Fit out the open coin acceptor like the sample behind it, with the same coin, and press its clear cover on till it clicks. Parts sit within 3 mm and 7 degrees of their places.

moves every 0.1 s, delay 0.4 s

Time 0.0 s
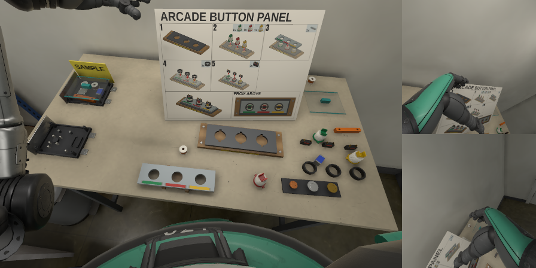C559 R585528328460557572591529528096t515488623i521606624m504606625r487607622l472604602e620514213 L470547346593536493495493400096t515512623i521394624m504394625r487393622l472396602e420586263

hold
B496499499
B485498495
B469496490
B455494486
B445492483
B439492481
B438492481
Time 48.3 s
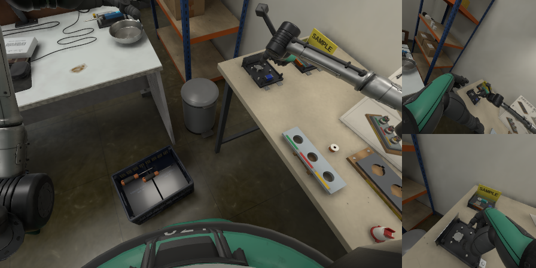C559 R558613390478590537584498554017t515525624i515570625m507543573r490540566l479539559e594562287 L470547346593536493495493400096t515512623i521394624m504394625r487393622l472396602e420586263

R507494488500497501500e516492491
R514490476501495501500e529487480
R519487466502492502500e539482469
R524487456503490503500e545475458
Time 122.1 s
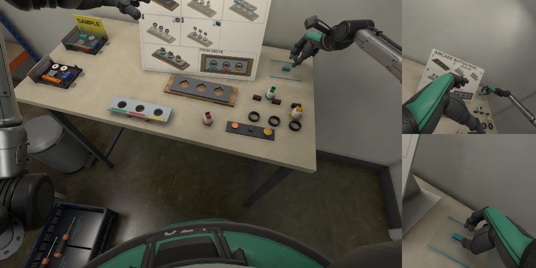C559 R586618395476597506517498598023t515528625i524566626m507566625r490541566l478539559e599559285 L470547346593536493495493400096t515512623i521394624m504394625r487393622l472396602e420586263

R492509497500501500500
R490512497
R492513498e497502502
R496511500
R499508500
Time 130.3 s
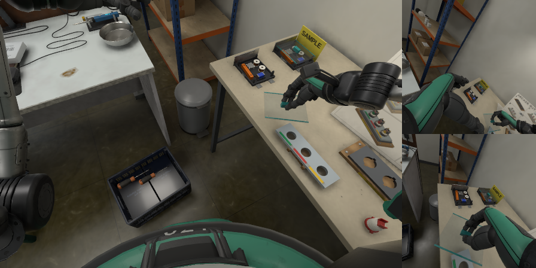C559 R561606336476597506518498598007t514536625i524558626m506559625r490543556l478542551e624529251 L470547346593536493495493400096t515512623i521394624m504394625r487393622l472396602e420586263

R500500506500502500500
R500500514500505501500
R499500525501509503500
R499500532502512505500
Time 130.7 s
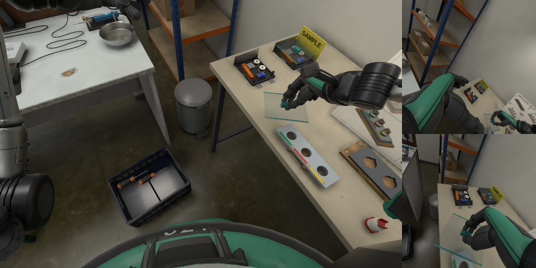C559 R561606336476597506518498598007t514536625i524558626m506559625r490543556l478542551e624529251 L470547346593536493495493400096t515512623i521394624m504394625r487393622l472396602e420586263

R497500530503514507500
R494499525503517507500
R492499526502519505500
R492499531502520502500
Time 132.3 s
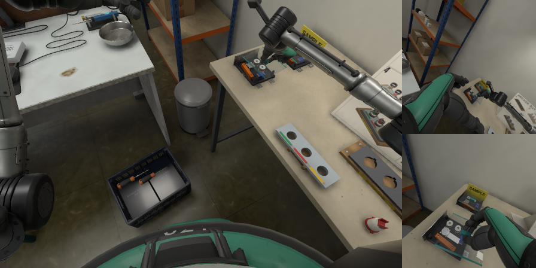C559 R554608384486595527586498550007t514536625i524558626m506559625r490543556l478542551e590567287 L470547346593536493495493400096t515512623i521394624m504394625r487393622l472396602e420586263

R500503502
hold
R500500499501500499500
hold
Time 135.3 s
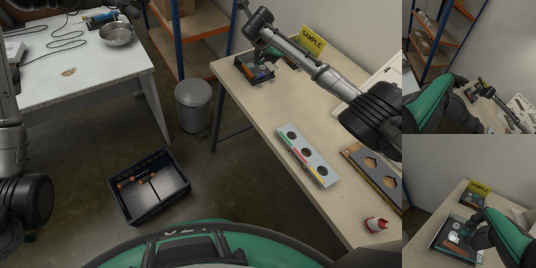C559 R552615392491597523591499541007t514536625i524557626m506559625r490543556l478542551e575567295 L470547346593536493495493400096t515512623i521394624m504394625r487393622l472396602e420586263

R501501500500496500500
R500501500500501500500
R500501499500507500500
R500501499500505500500
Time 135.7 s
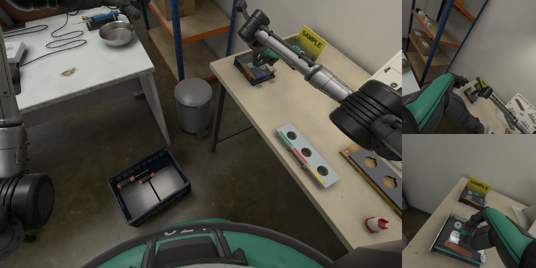C559 R552619393492597523593499537007t514536625i524557626m506559625r490543556l478542551e572568296 L470547346593536493495493400096t515512623i521394624m504394625r487393622l472396602e421586263

R501501499500499500500
R502501500500495500500
R502501501500496500500e505497500
R501501501500499500500
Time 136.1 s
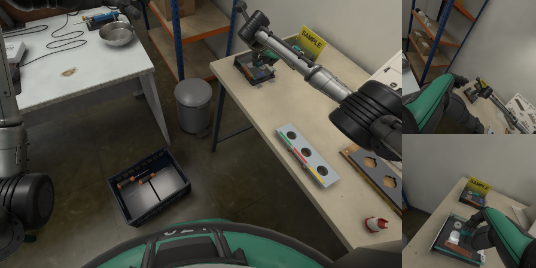C559 R552619393492597523593499535007t514536625i524557626m506559625r490543556l478542551e571568296 L470547346593536493495493400096t515512623i521394624m504394625r487393622l472396602e420586263

R499501501500502500500
R498501500500504500500
R499501499
R500502499t504515496
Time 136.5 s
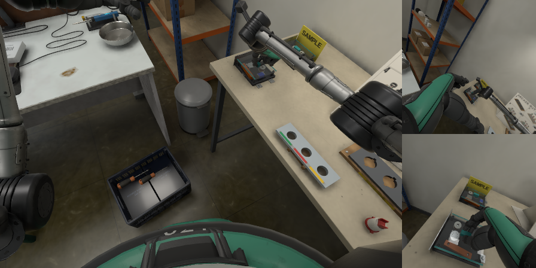C559 R552619393491597523592499538007t514535625i524557626m506558625r490543556l478542551e572568296 L470547346593536493495493400096t515512623i521394624m504394625r487393622l472396602e420586263

R501502500499498500500
R501502500
hold
hold
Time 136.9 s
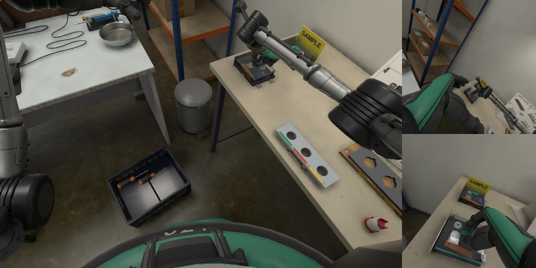C559 R552619393492597524594499535007t514536625i524557626m506559625r490543556l478542551e571567296 L470547346593536493495493400096t515512623i521394624m504394625r487393622l472396602e420586263

R501506500
R501509500
R501512500
R501515500
R501517500
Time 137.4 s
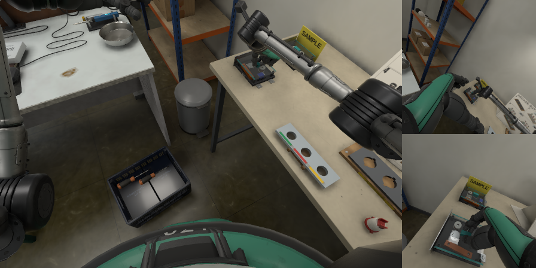C559 R552619393492597523593499537007t514536625i524557626m506559625r490543556l478542551e571567296 L470547346593536493495493400096t515512623i521394624m504394625r487393622l472396602e420586263

R501519500t502515495i499493498
R501519500
R501520500
hold
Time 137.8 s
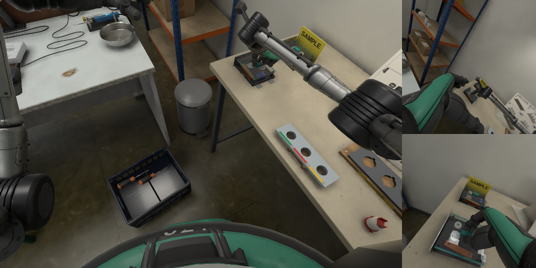C559 R552620394492597524593499537007t514535625i524557626m506558624r490543556l478542551e571568297 L470547347593536493495494400096t515512623i521394624m504394625r487393622l472396602e421586264

hold
R501514500
R501508500
R501504500
R501500500
R501499500
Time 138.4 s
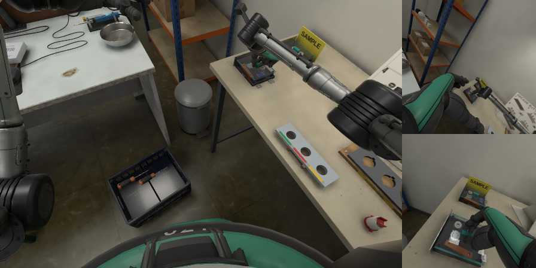C559 R552620394492597524593499537007t514536625i524557626m506559624r490543556l478542551e571568297 L470547347593536493495494400096t515512623i521394624m504394625r487393622l472396602e421586264

R501498501
hold
R501498500
hold
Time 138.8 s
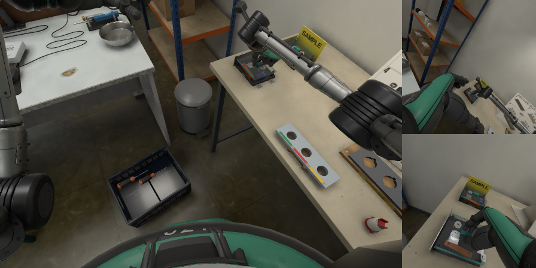C559 R552619393492597523593499537007t514536625i524557626m506559625r490543556l478542551e571568296 L470547346593536493495493400096t515512623i521394624m504394625r487393622l472396602e420586263

hold
Rt502511497i499495498m500496498
Rt501504499i500498499m500499499
Rt500499500i500501500m500501500
Rt500499500i500502500m500502500
Rt500499499i500502500m500502500
Rt500499499i500503500m500503500
R500500500t501495499i500507500m500506500r500499501l500499501
Rt501494499i499507499m500506500r500499502
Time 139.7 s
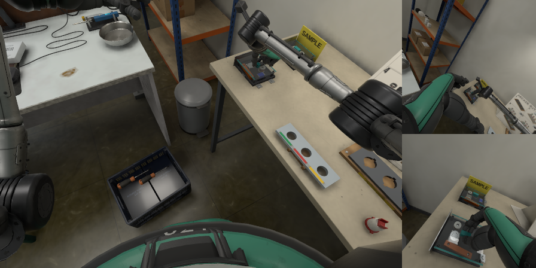C559 R552619393492597523593499537010t514533625i524558626m506559625r490543556l478542551e571567296 L470547346593536493495493400096t515512623i521394624m504394625r487393622l472396602e420586263

Rt501496500m500503500r500500505l501498505
Rt501499500i500502500r500499504l501499503
Rm500499500r500499507l501499505
R500498499t500501500l500499504
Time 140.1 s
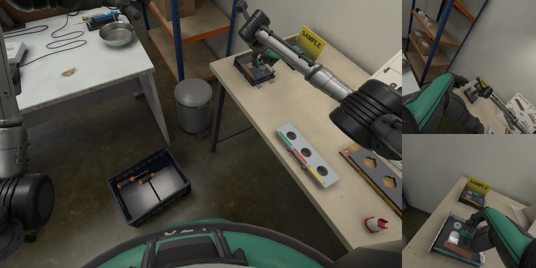C559 R552619393492597523593499537019t514530624i524563626m506564625r490542556l478541551e571567296 L470547346593536493495493400096t515512623i521394624m504394625r487393622l472396602e420586263

R499493499t500501500i500499500r500499504l500499504
R499483499r500500502
R498473497t500497500i500503500m500503500
R494465488503500501500t500492500i500509500m500509500e517495497
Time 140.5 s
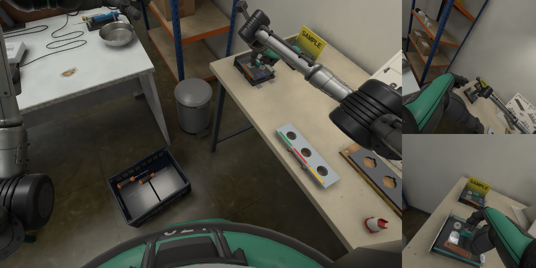C559 R552619393492597523593499537024t515527624i524566626m506566625r490541563l479539556e571567296 L470547346593536493495493400096t515512623i521394624m504394625r487393622l472396602e420586263

R488462478506500502500t500487500i500513500m500514500
R482465466508500503500
R477471459508500504500
R475479457509500504500m500501500
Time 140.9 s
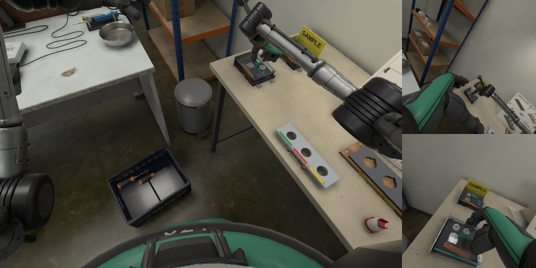C559 R551611392491597523593500537026t515526624i524567626m506567625r490540566l478539559e575566296 L470547346593536493495493400096t515512623i521394624m504394625r487393622l472396602e420586263

R477485461510500505500
R481490467508500504500e511506488
R485492473506500503500
R489494481
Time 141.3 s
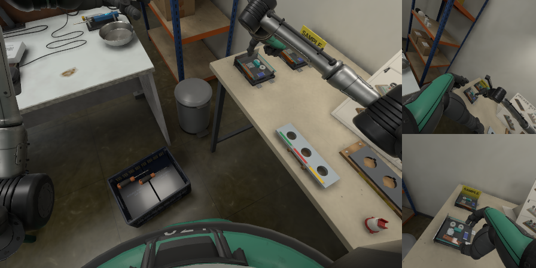C559 R544597379488593534593499537049t515515624i524579626m506580625r490540566l478539559e583568290 L470547346593536493495493400096t515512623i521394624m504394625r487393622l472396602e420586263

R492497488
R496497495
R498499498
hold
